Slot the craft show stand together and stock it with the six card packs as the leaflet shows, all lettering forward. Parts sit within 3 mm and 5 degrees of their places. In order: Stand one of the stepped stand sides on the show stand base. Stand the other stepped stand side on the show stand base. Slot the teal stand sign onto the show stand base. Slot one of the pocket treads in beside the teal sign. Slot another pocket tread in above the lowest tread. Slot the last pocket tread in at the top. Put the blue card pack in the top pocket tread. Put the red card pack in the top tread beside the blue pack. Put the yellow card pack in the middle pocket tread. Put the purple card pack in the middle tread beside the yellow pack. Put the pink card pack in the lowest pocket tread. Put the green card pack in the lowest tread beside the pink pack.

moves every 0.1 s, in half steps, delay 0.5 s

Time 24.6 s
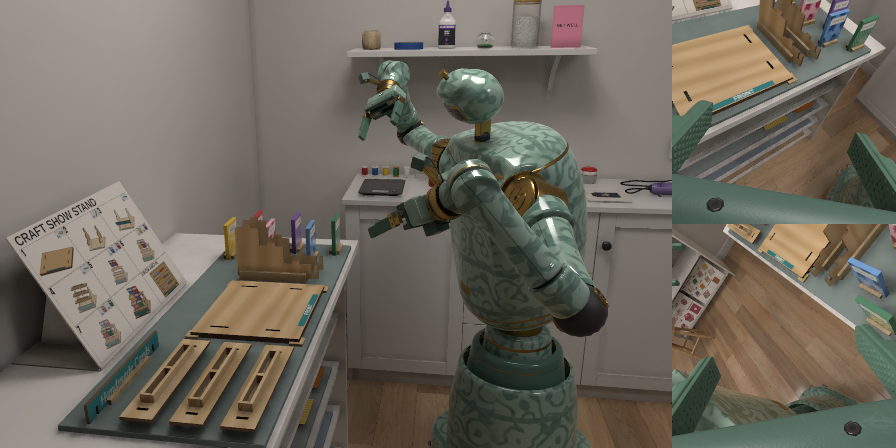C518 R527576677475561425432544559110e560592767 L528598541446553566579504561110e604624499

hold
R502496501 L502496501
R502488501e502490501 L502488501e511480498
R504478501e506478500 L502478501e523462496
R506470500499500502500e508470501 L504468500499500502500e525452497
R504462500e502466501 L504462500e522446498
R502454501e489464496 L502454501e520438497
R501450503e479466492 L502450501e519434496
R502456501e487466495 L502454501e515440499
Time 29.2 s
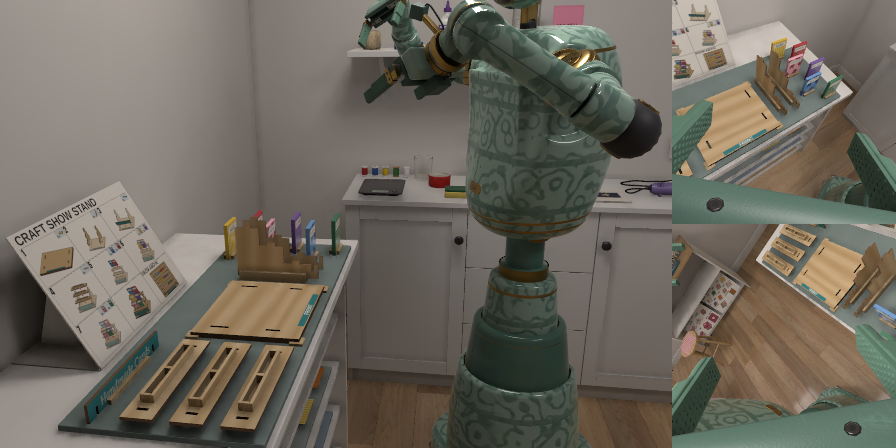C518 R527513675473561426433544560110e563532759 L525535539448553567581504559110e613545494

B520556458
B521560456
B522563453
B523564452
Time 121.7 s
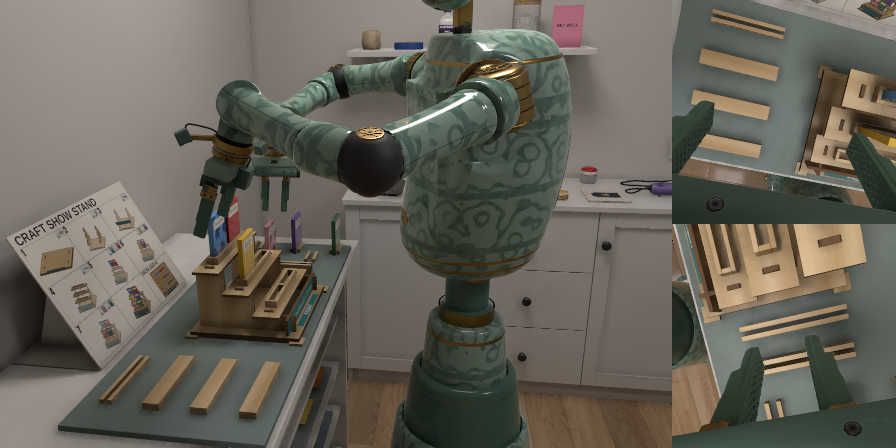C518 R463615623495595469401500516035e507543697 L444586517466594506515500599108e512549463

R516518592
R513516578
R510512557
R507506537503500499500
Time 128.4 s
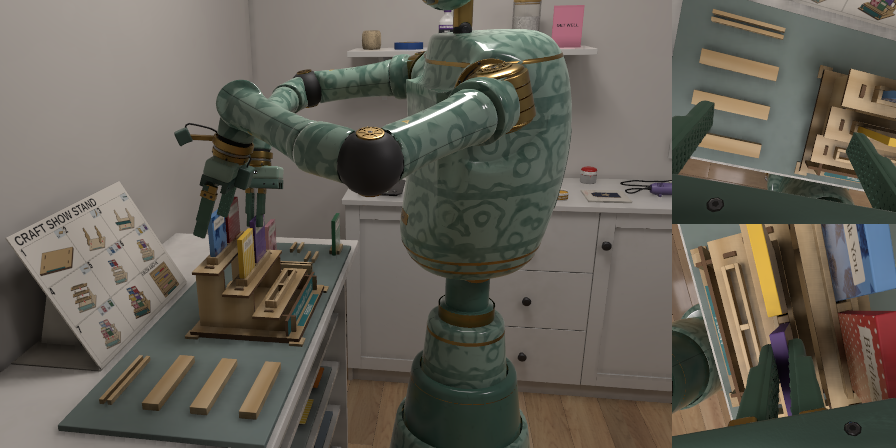C518 R455611578496596471401500516010e482545660 L444586517466594505515500599108e512549463

hold
hold
hold
R502474501
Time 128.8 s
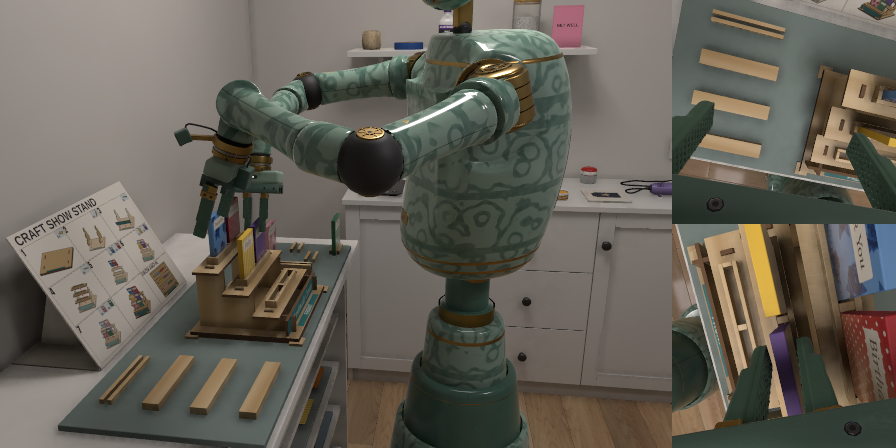C518 R455613578496596471401500515028e482546660 L444586517466594505515500599108e512549463

R502452505500500500503
R506444530
R510452557500500500503
R514472582
R512494597
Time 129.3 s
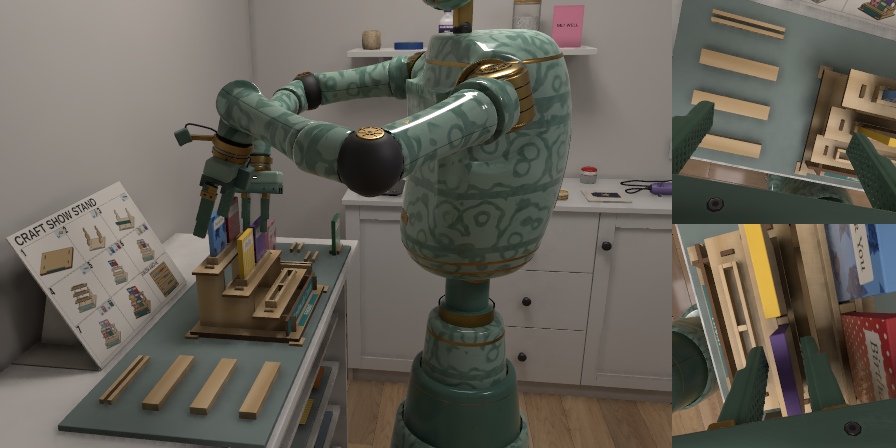C518 R455612578496596471401501516028e482545660 L444586517466594505515500599108e512549463

R508512602
R504524602
R498532600
R495534597500500500503
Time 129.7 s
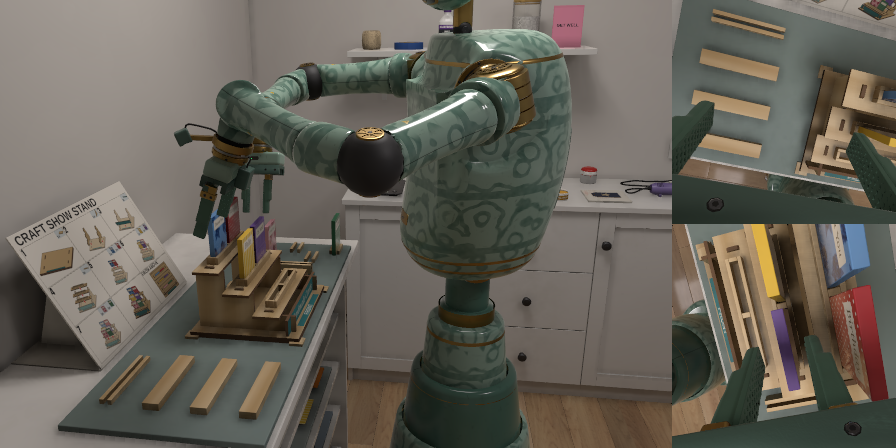C518 R456601586495596471401500516034e486539671 L444586517466594506515500599108e512549463

R492538595
R490542593
R490544593
R489542592498500499500
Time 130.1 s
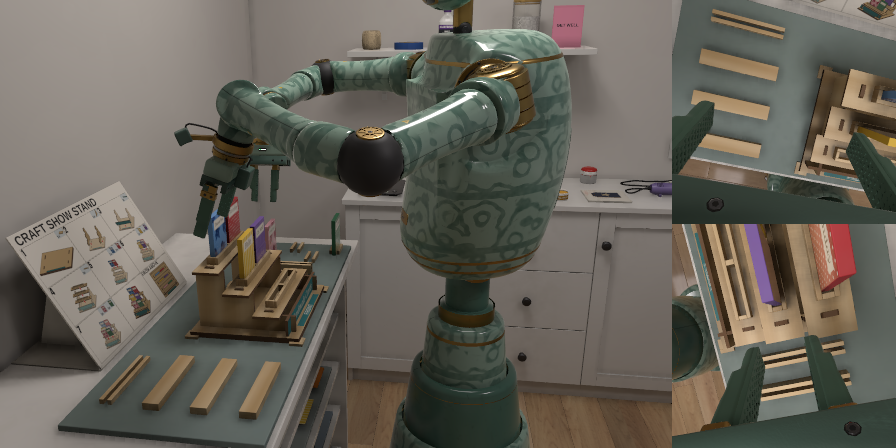C518 R458605608496595471401500516034e497540687 L444586517466594506515500599108e512549463

R489538586
R492536578
R493526557
R497516537
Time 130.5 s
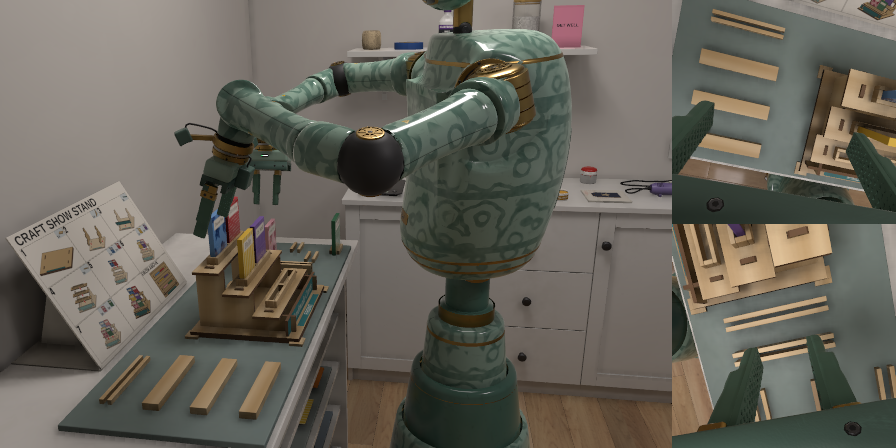C518 R456613628495595470401500516037e507542697 L444586517466594505515500599108e512549463

R498506516
R500502504
hold
hold
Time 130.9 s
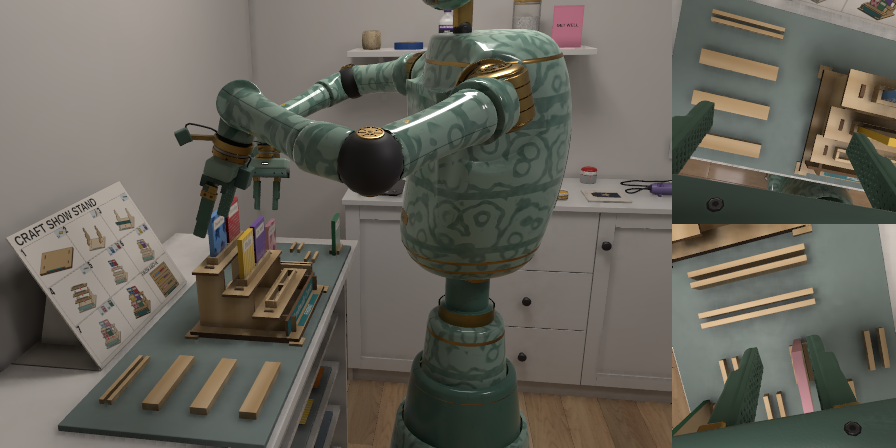C518 R453622647496595469401501516037e512544701 L444586517466594505515500599108e512549463

R502518501
R502540501
R501548498e487512489
R501546498500500500484
R502538501
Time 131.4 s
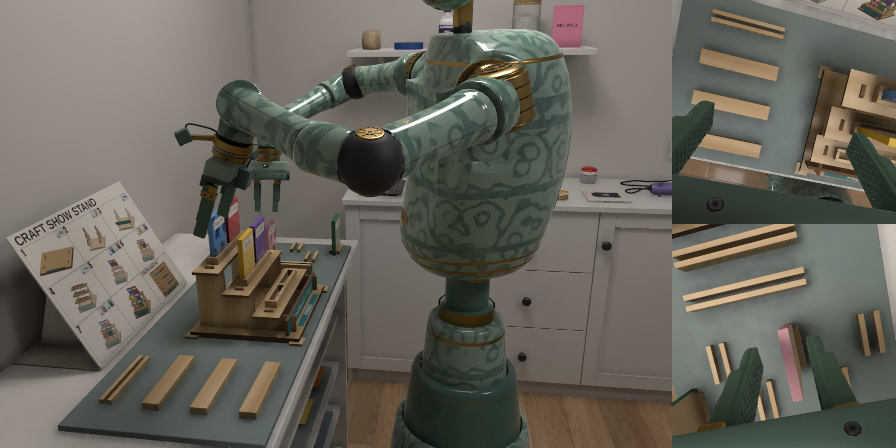C518 R453623650496595469401501516037e513545701 L444586517466594505515500599108e512549463

R502528501
R500514500
hold
hold
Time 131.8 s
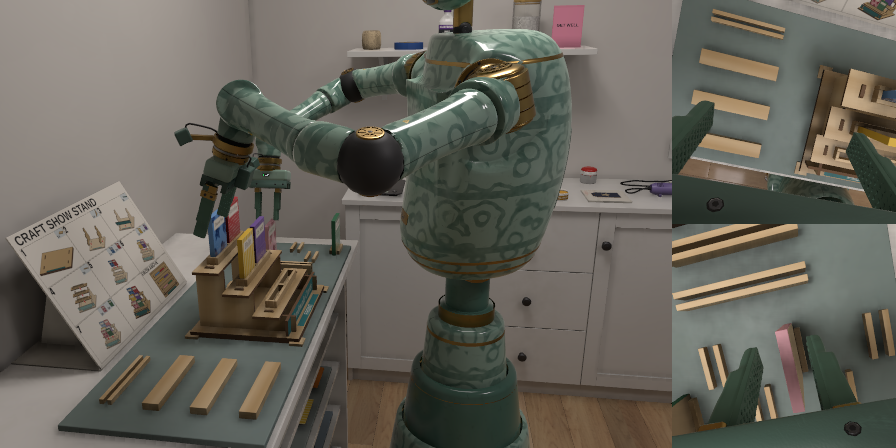C518 R453632650496595469401501516037e511547699 L444586517466594505515500599108e513548463

R503498499500500500479
hold
hold
hold
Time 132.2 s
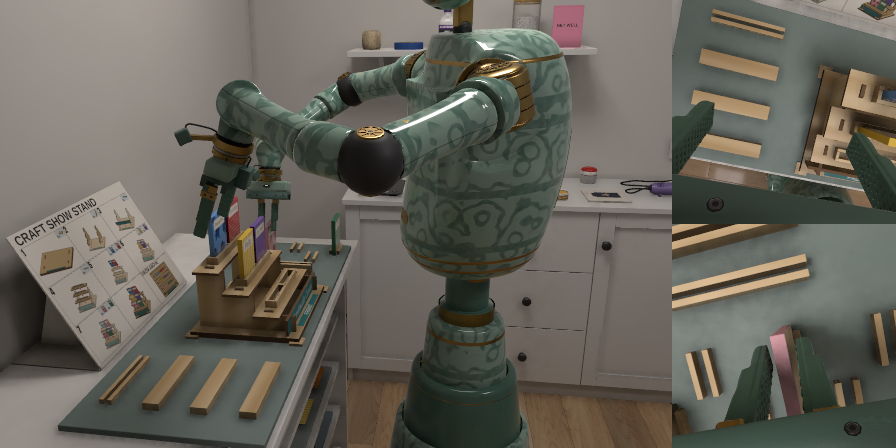C518 R453637650496595469401501516021e510549698 L444586517466594505515500599108e513549463

hold
hold
R500474500
R503450497
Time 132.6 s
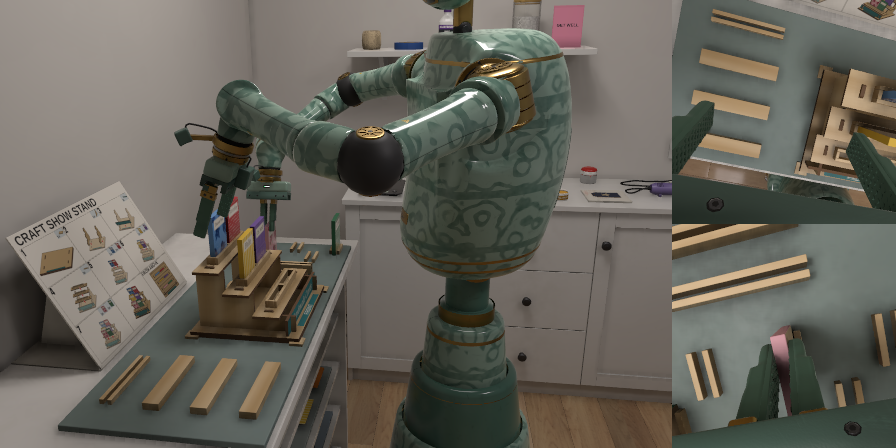C518 R453637650496595469401501516010e510549698 L444586517466594505515500599108e513548463

R516444470
R530450437
R538458416
R541466409500500500500
R544470408
R544468406
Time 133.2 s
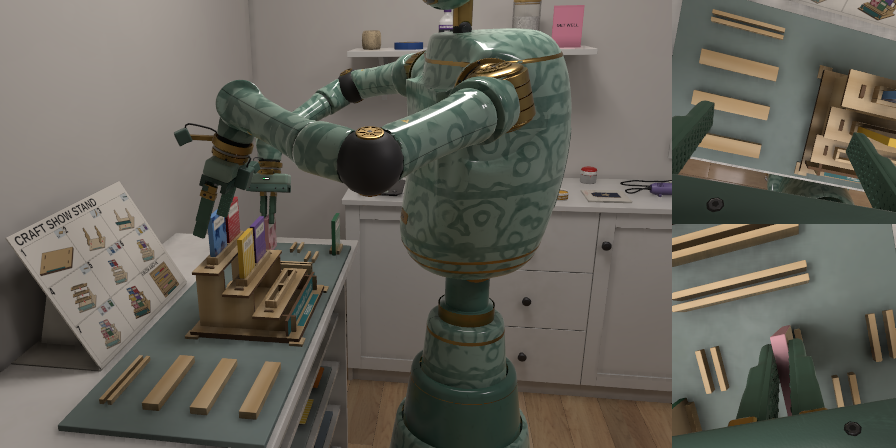C518 R455629647496595469401501516010e512546700 L444586517466594505515500599108e512548463

R543468405
R541470404e455496461
R531474401
R520480396
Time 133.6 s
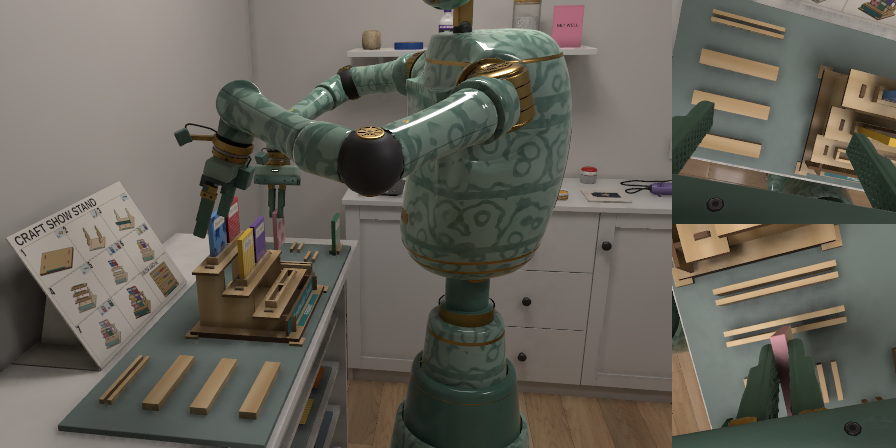C518 R464621628496595470401500516010e508545698 L444586517466594505515500599108e513549463

R506486393
R496492393
R487496394
R483498393
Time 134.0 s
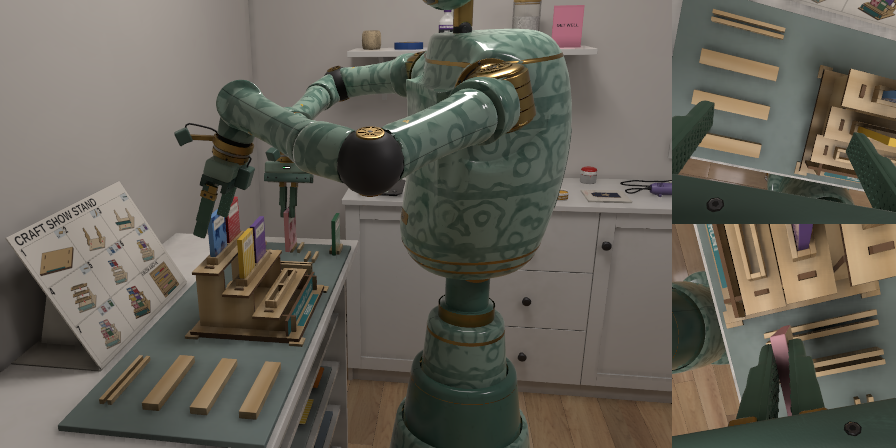C518 R472615607496595470401501516010e498545689 L444586517466594505515500599108e512549463

R485498394
R484498396
R484502406
R487508420497500501500
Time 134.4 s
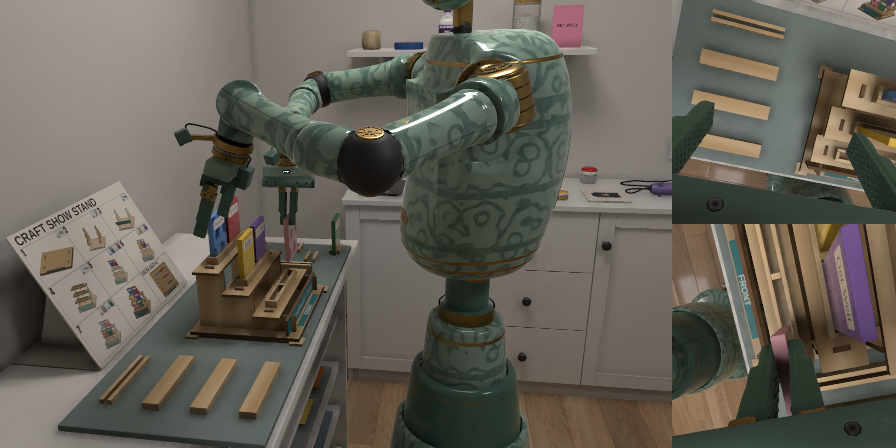C518 R471613583496595470401501516010e486547669 L444586517466594505515500599108e512549463

R491520450
R496528477
R498518495
R500506500
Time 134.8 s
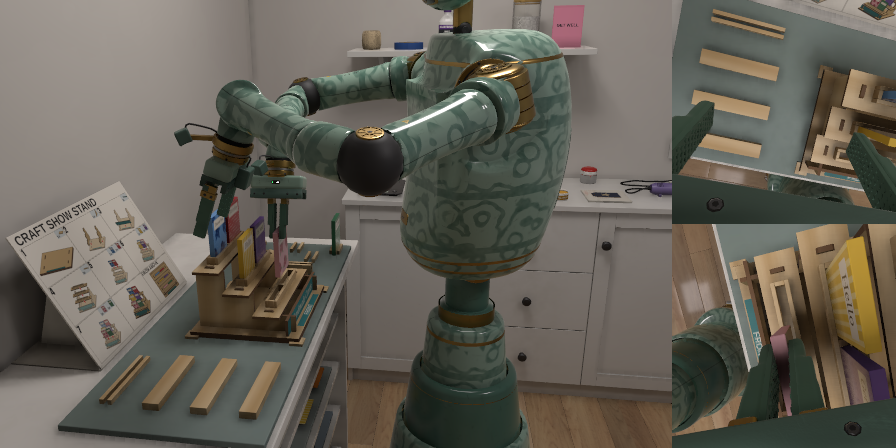C518 R468613561496596471401501516010e479549648 L444586517466594505515500599108e512549463

hold
hold
R499504502
R497510503
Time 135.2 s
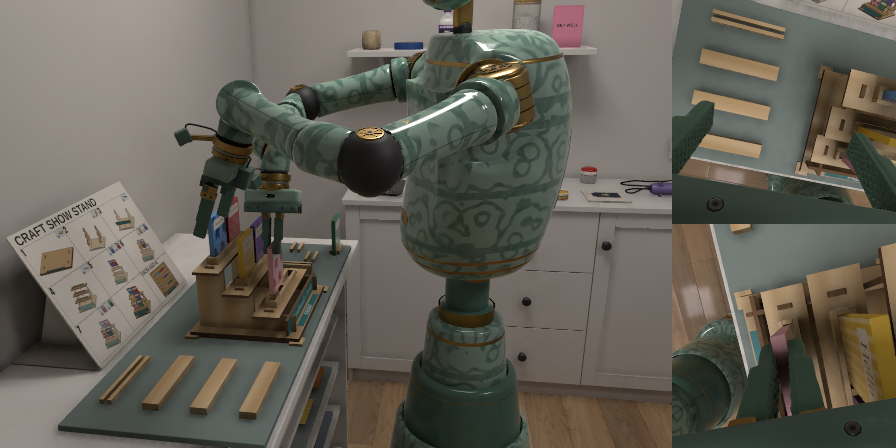C518 R466618553496595470401501516010e479552640 L444586517466594505515500599108e512549463

R499512502
R500508500
R500508500
R502508501
hold
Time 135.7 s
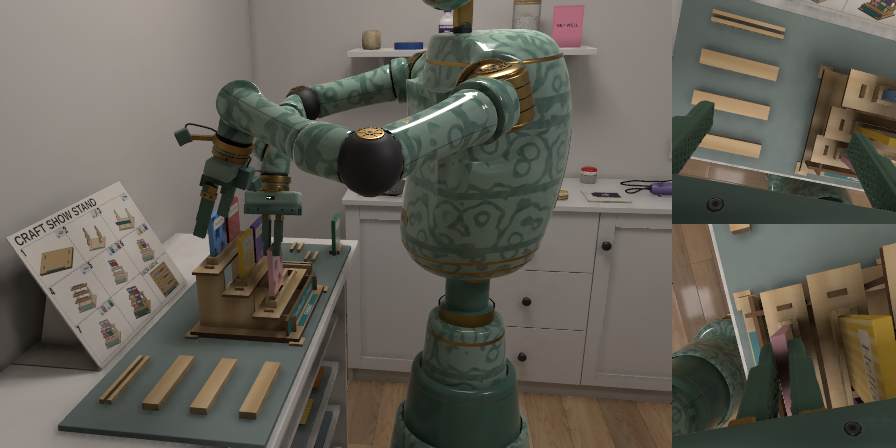C518 R466619554496595470401501516010e479553640 L444586517466594505515500599108e512549463

hold
hold
R500508500
R500516500
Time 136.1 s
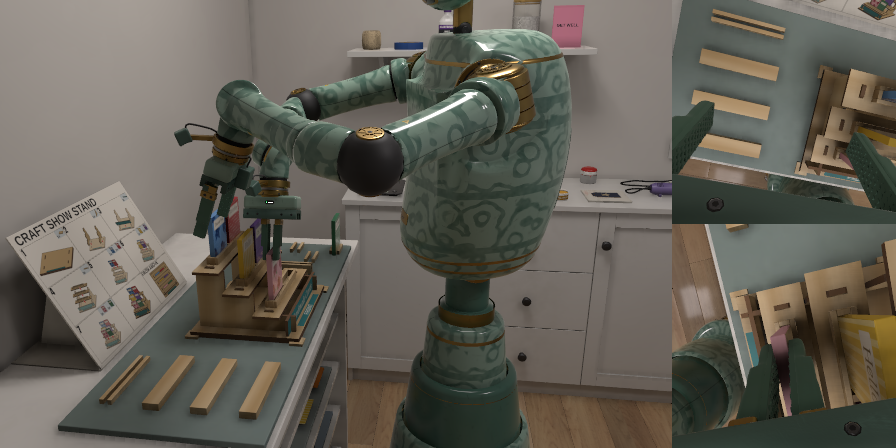C518 R466621554496595470401501516010e480554640 L444586517466594505515500599108e512549463

R500512500
R500506500499500502518
hold
hold
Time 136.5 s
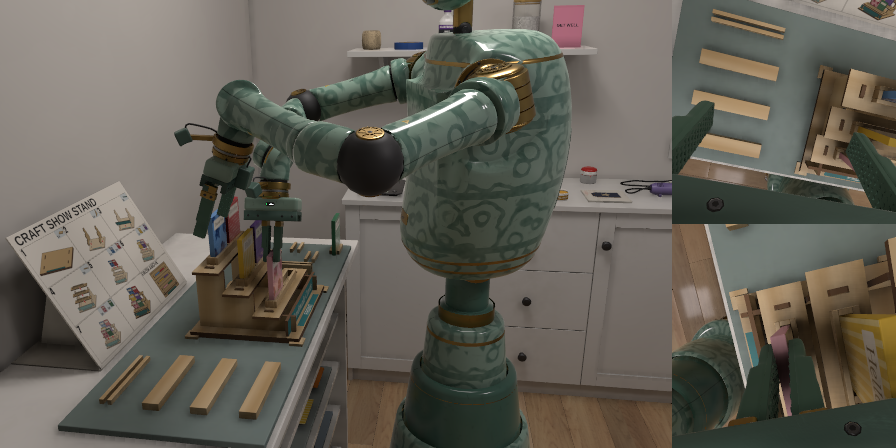C518 R466622554496595470401501516010e480554640 L444586517466594505515500599108e512549463

hold
hold
hold
R502474501
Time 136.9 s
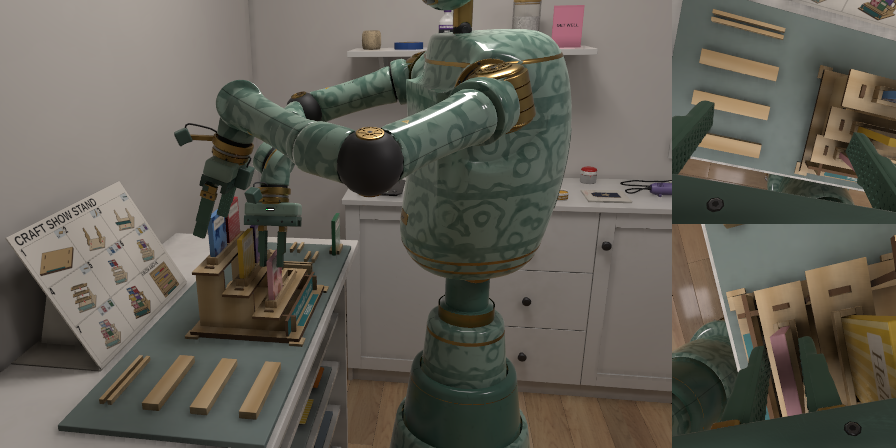C518 R466624553495595469401500515028e480556640 L444586517466594505515500599108e512549463

R504450506
R511448534
R519462567
R526482589
R528498601503500499503
R531508604
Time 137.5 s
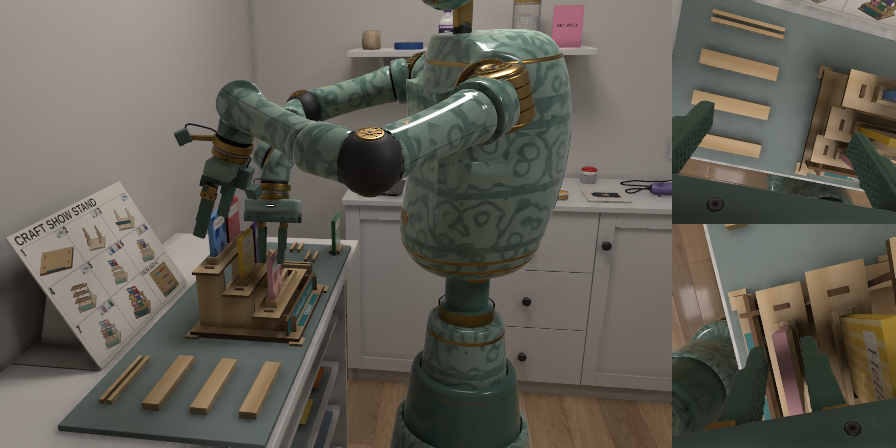C518 R466619554495595469401500515028e479553641 L444586517466594505515500599108e512549463

R531512604
R531512604
R531512604503500499500
R533514605
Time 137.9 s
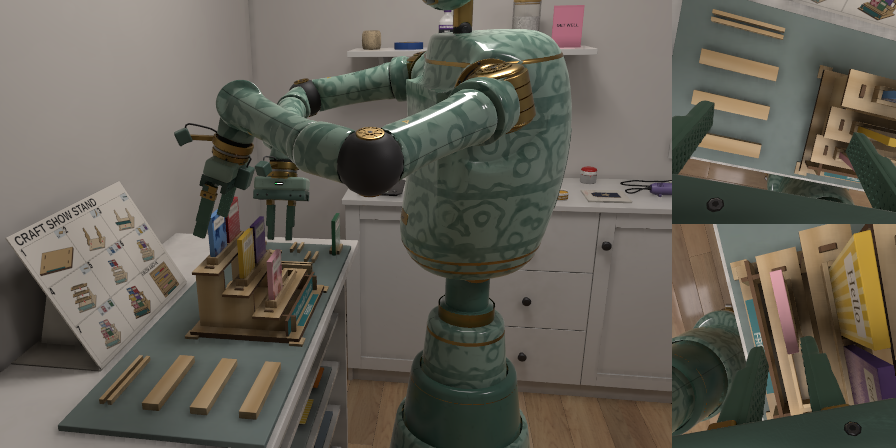C518 R471614572495595469401500516031e482549659 L444586517466594505515500599108e512549463

R533514605503500499503
R531512604
R532512606
R532512606
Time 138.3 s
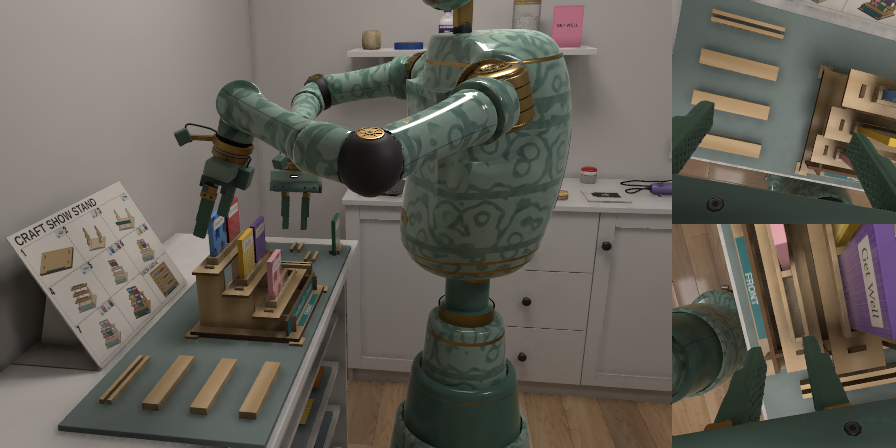C518 R478616594495595470401500516031e492548680 L444586517466594506515500599108e512549463

R531512604503500499500
R531514604
R531512604
R532510602503500499500
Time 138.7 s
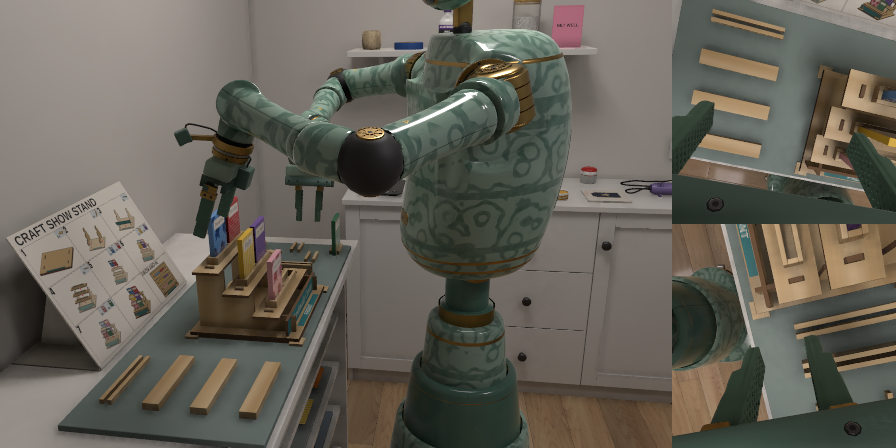C518 R485618617495595470401500516034e509545699 L444586517466594506515500599108e512549463

R531510599
R526510585
R520508565501500498503
R514504542
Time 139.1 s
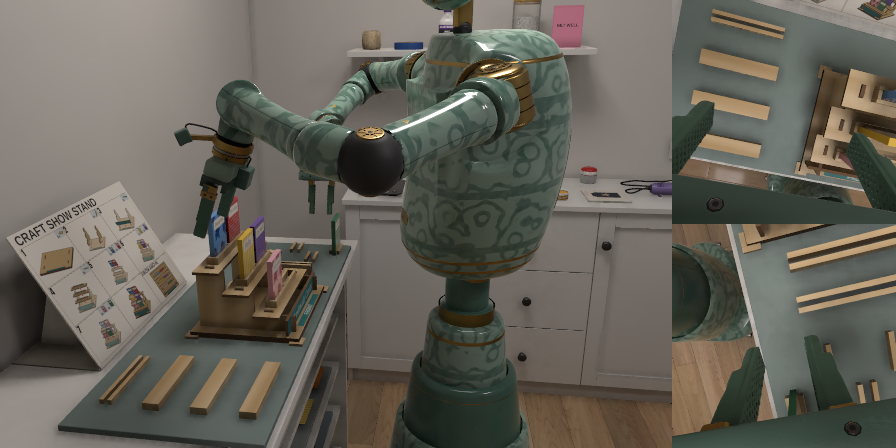C518 R491621639495596471401500516034e532541710 L444586517466594506515500599108e512549463

R507502522
R503500510
hold
hold
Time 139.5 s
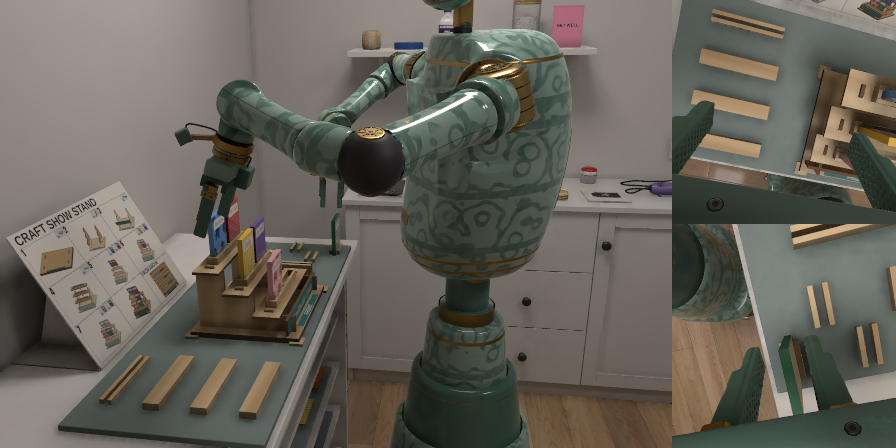C518 R497623658496596471401501516037e548536714 L444586517466594505515500599108e512549463

R500500500
R500504500
R503520499
R503538499
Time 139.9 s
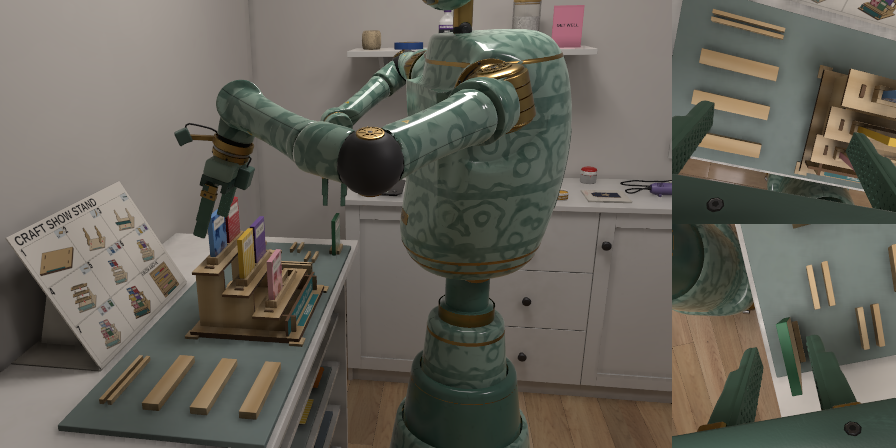C518 R498623661496596472401501516037e550535714 L444586517466594505515500599108e512549463

R501546498
R501546498500500500484
R502538501
R502528501
R500514500
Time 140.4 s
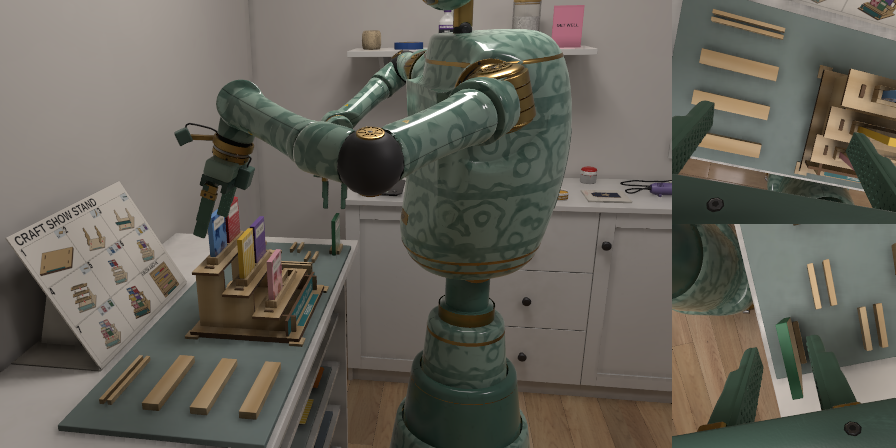C518 R498628661496596472401501516037e548537714 L444586517466594505515500599108e512549463

R500504500
hold
R500500500500500500479
R500498500
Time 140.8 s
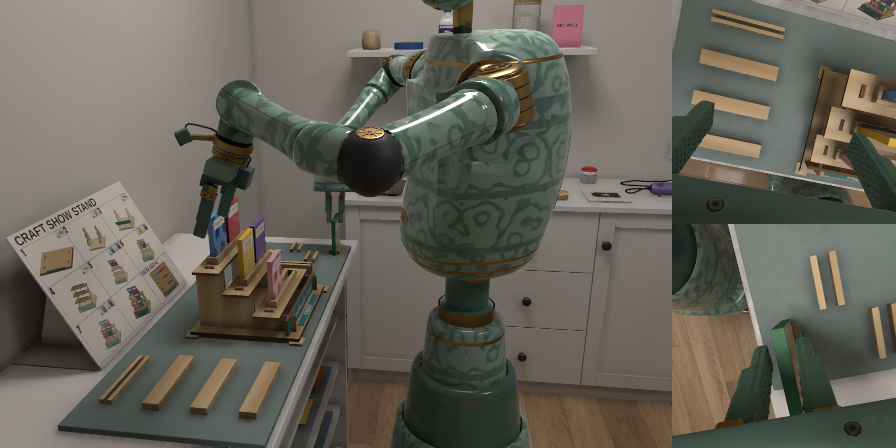C518 R498636661497596472401501517021e543539713 L444586517466594505515500599108e512549463

hold
hold
hold
hold
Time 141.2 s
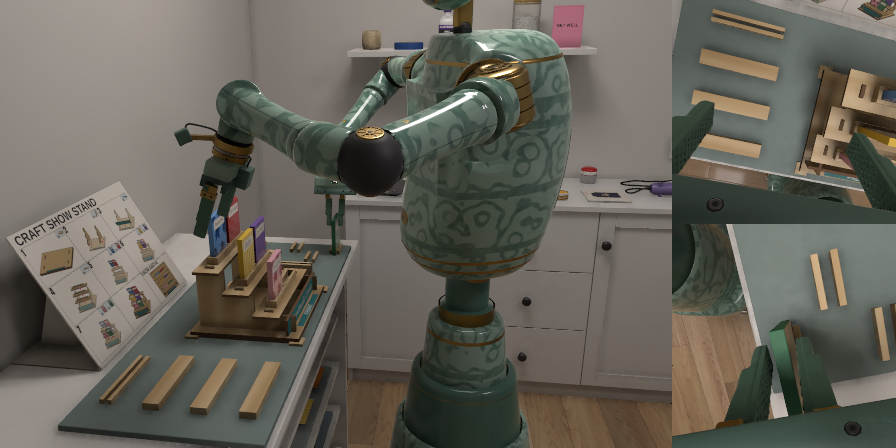C518 R498637661496596472401501517010e543539713 L444586517466594505515500599108e512549463

R502476501
R500452496
R495448464
R488456429502500501500
R484464408
R482468401e422516481
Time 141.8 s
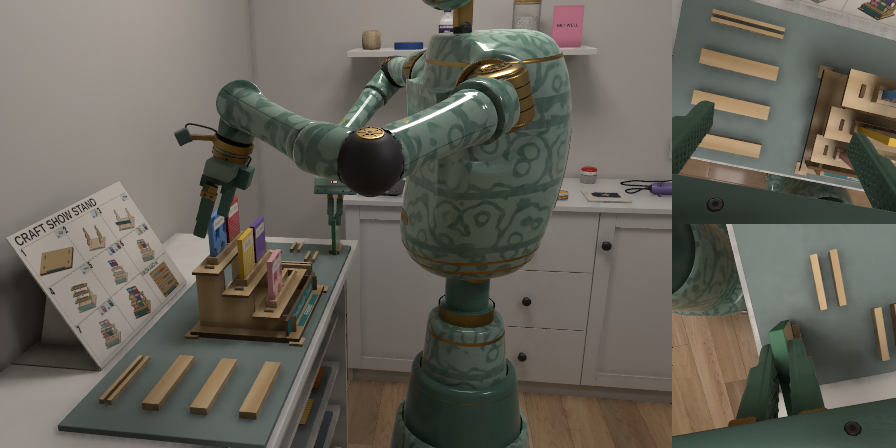C518 R498635661496596472401501517010e544539714 L444586517466594505515500599108e512549463

R483472399
R481472399497500501500
R480476396
R475478396
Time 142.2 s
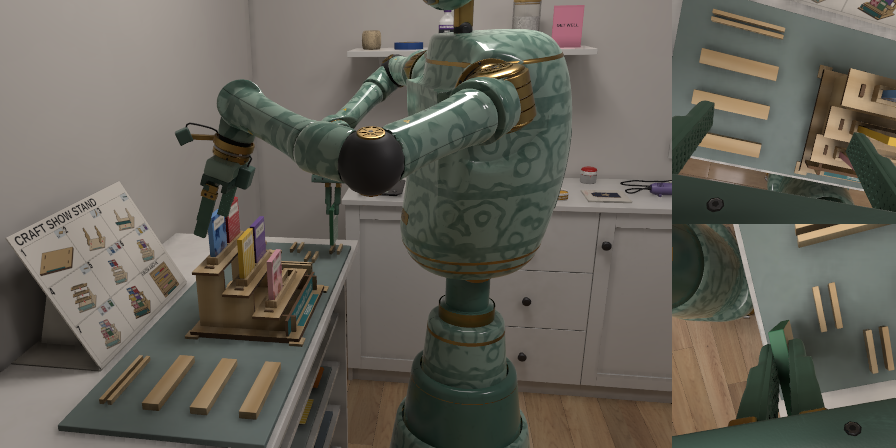C518 R496625648496596473401501516010e539540713 L444586517466594505515500599108e512549463

R473480398e400510430
R468484398
R463488400
R460490403
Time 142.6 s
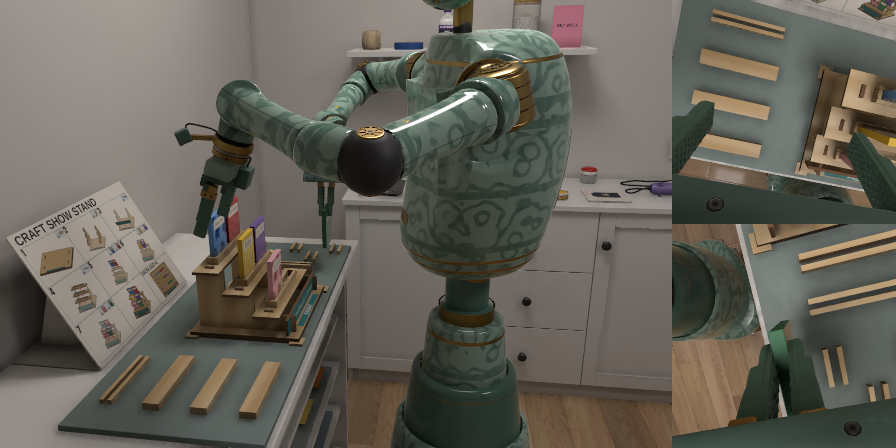C518 R492620625496596472401501516010e518543704 L444586517466594505515500599108e512549463

R458494409
R456498413
R460500420
R465502429
